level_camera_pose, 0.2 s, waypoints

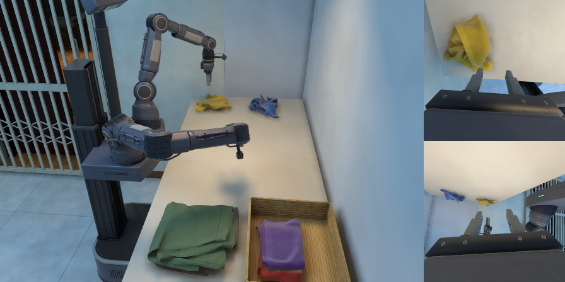R 59 781 1329, -17 52 84, -95 16 -28, 50. L -26 770 1923, 0 100 0, -12 0 -99, 48. Base. Camera 973, -1 52 85, 100 1 0
R515695582483552584405516472050 L493692731500600500488500401048 B500500500

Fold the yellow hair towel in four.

R509696587491535593401503489050 L491693739500600500503500400045
